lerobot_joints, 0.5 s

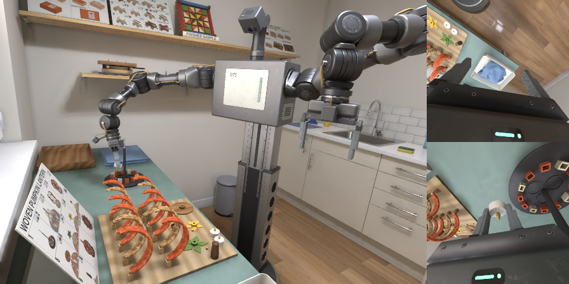R joints 76 66 -109 80 -53 16 -42, 443 -511 147, 0 29 -96, -53 -81 -25, 34. L joints 139 57 -134 118 -78 21 143, 429 429 441, 0 0 -100, 0 100 0, 110. Torso joints 874. Base. Camera 1094 557 598, -78 -57 -25, -61 79 7
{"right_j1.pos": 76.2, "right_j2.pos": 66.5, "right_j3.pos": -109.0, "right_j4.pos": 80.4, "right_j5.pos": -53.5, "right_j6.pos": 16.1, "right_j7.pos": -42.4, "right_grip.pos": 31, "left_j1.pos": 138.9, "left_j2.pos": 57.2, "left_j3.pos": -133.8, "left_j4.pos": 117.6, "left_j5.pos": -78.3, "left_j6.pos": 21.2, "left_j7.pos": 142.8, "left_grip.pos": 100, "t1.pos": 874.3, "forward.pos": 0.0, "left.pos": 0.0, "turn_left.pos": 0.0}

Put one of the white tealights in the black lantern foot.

{"right_j1.pos": 73.5, "right_j2.pos": 55.2, "right_j3.pos": -114.9, "right_j4.pos": 40.9, "right_j5.pos": -65.9, "right_j6.pos": 44.2, "right_j7.pos": -24.8, "right_grip.pos": 0, "left_j1.pos": 138.9, "left_j2.pos": 57.3, "left_j3.pos": -133.9, "left_j4.pos": 117.7, "left_j5.pos": -78.4, "left_j6.pos": 21.2, "left_j7.pos": 142.8, "left_grip.pos": 100, "t1.pos": 874.6, "forward.pos": 0.0, "left.pos": 0.0, "turn_left.pos": 0.0}
